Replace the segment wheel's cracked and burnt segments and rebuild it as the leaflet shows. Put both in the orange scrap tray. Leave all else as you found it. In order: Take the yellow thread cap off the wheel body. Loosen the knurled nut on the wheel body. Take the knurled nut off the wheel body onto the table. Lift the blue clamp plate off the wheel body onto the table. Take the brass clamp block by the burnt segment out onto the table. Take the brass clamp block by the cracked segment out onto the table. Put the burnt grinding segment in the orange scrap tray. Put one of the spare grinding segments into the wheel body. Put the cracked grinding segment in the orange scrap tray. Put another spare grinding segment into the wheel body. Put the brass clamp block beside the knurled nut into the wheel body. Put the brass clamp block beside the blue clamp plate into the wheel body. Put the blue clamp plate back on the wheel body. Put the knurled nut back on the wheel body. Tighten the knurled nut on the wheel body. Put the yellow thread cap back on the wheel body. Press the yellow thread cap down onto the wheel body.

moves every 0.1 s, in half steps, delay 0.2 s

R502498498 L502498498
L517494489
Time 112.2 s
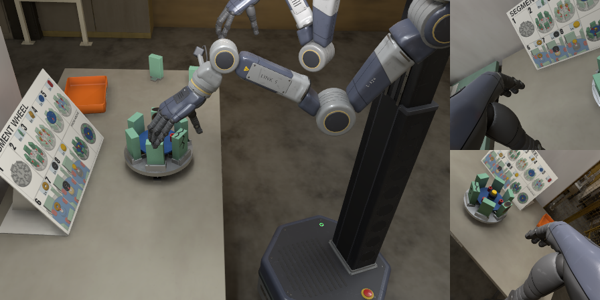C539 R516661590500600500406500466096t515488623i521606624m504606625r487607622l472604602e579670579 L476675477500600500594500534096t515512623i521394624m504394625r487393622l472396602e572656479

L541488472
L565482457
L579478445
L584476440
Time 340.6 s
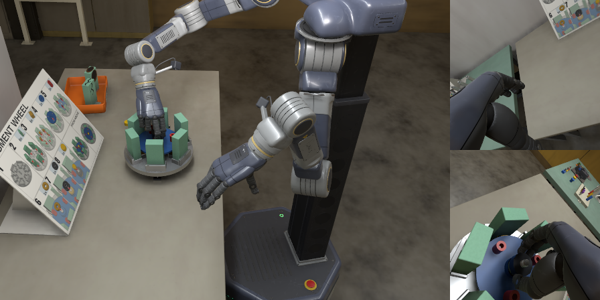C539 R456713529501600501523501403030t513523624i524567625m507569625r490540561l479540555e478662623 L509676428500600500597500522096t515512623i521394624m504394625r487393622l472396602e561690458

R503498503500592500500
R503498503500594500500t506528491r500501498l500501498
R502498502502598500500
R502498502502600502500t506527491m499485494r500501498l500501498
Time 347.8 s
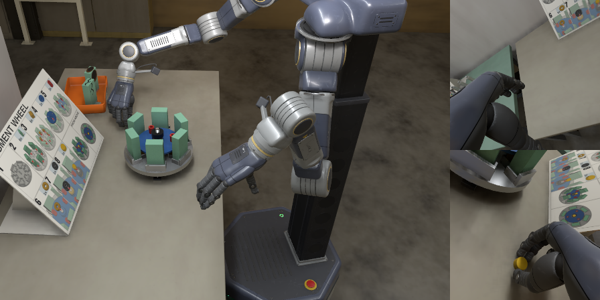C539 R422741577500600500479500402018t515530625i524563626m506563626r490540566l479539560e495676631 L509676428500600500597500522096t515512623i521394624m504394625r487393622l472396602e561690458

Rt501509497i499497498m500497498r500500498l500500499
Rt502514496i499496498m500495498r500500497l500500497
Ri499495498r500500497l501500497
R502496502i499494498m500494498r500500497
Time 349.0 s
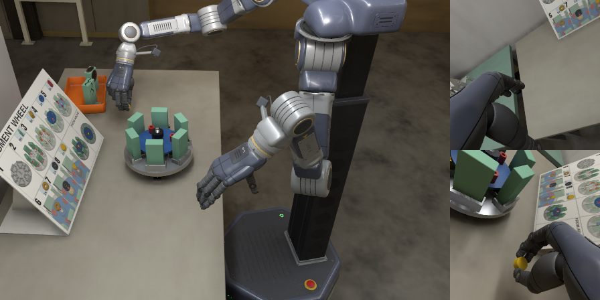C539 R425719574500600500479500402015t516532624i524561625m507561625r490541558l479540553e495671636 L509676428500600500597500522096t515512623i521394624m504394625r487393622l472396602e561690458

R549436435r500501499l500501499e486490497
R552446429e483492492
R555454426e481492486
R555460424r499501499e478494479
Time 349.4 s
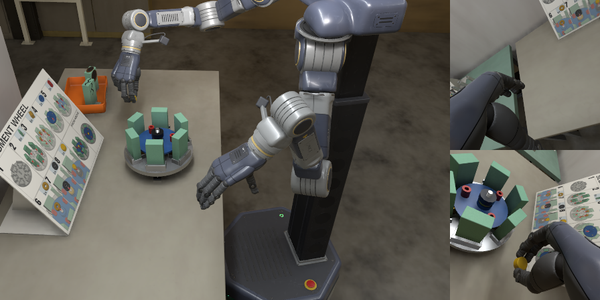C539 R434703560500600500479500402015t516532624i524561625m507561625r490542557l478541552e493668638 L509676428500600500597500522096t515512623i521394624m504394625r487393622l472396602e561690458

R558466422498498500500e473494474
R558470420e470492469
R555476424
R552486431
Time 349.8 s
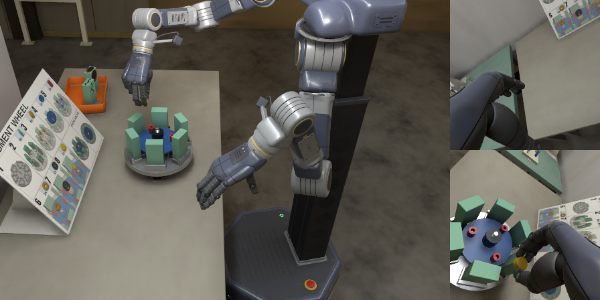C539 R447695543500600500479500402015t516532624i524561625m507561625r490543556l478542551e488666634 L509676428500600500597500522096t515512623i521394624m504394625r487393622l472396602e561690458

R537508453
R522524476
R510518492
hold
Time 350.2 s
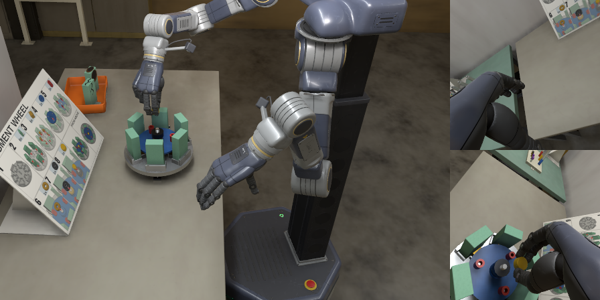C539 R456694530500600500480500402015t516532624i524561625m507561625r490543556l478542551e483666626 L509676428500600500597500522096t515512623i521394624m504394625r487393622l472396602e561690458

hold
hold
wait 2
R502500502
R501500504
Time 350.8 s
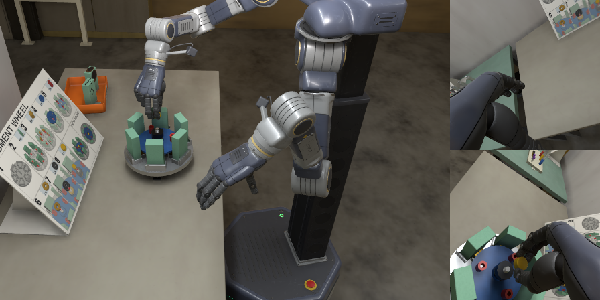C539 R456696529500600500479500402015t516532624i524561625m507561625r490543556l478542551e483668625 L509676428500600500597500522096t515512623i521394624m504394625r487393622l472396602e561690458

hold
hold
hold
R502516500503500503500
R500534498505500505500
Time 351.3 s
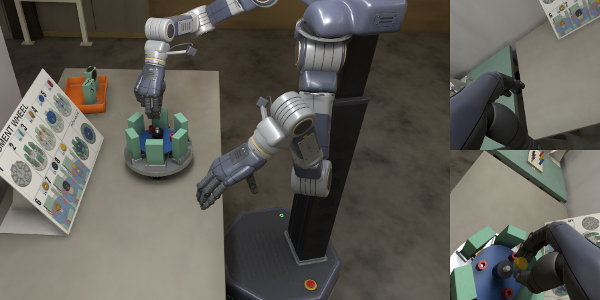C539 R456696530500600500479500402015t516532624i524561625m507561625r490543556l478542551e484668626 L509676428500600500597500522096t515512623i521394624m504394625r487393622l472396602e561690458

R502540498503500505500
R502538500e510510502
R502528502
R502518502
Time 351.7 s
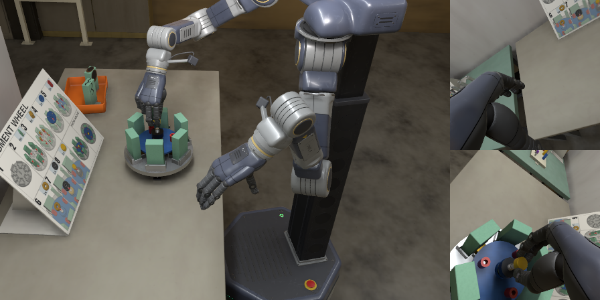C539 R456703529497600502480502402015t516532624i524561625m507561625r490543556l478542551e485670625 L509676428500600500597500522096t515512623i521394624m504394625r487393622l472396602e561690458

R502516500
R502514500
R502508500
R502502502
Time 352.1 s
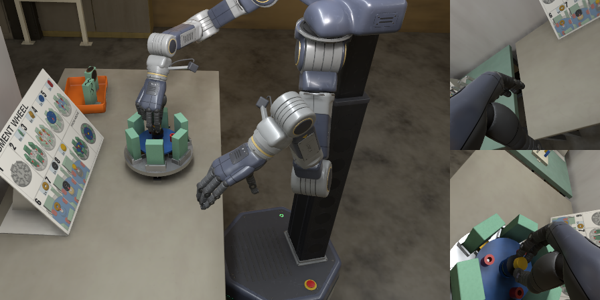C539 R456708529497600502479502402015t516532624i524561625m507561625r490543556l478542551e487672625 L509676428500600500597500522096t515512623i521394624m504394625r487393622l472396602e561690458

hold
hold
hold
R502500500
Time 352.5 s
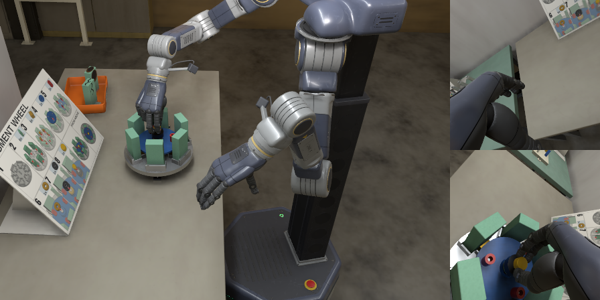C539 R456709529497600502479502402015t516532624i524561625m507561625r490543556l478542551e487672625 L509676428500600500597500522096t515512623i521394624m504394625r487393622l472396602e561690458

hold
hold
R503500503
hold
Rt500508498i499497499m499495498
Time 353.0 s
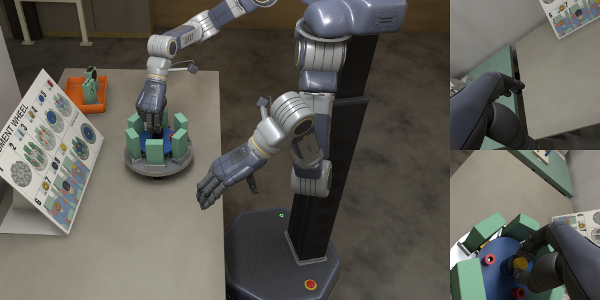C539 R456709529497600502479502402015t516532624i524561625m507561625r490543556l478542551e487672625 L509676428500600500597500522096t515512623i521394624m504394625r487393622l472396602e561690458

Rt500503499i500499499m500498499
Rt500499500i500501500m500501500
Rt500498500i500502500m501502500
Rt500497500i500503500m500503500
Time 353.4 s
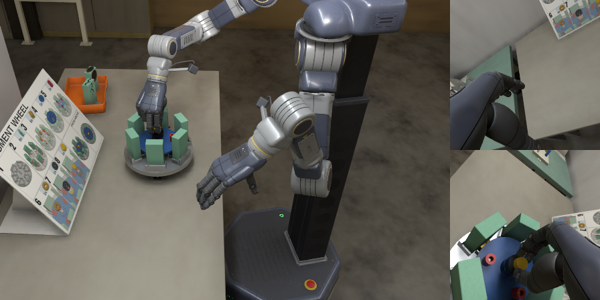C539 R456709529497600502479502402015t515531624i524562625m506562625r490543556l478542551e487672625 L509676428500600500597500522096t515512623i521394624m504394625r487393622l472396602e561690458

Rt500496500i500504500m500504500
Ri500504500m500505500r500499502l500499501
Rm500503500r500498506l501498505
Rr500499504l500499504
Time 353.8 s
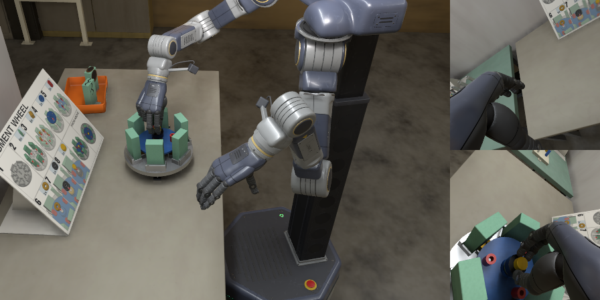C539 R456709529497600502479502402022t515528624i524565625m507565626r490543556l478542551e487672625 L509676428500600500597500522096t515512623i521394624m504394625r487393622l472396602e561690458

Rr500500503l500499502
R500496500r500500502l500500502
R498488491
R496480481498500498500r500500502
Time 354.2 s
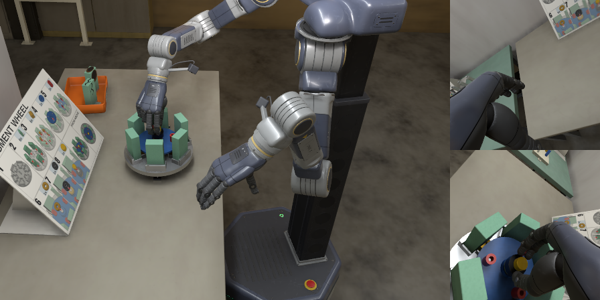C539 R456709529497600502479502402027t515526624i524567625m507568626r490541561l478540555e487672625 L509676428500600500597500522096t515512623i521394624m504394625r487393622l472396602e561690458

R495482474497500495500r500500502l501500502
R494490470497500497500r500500502
R496500481r500500502
R501506496l500500501
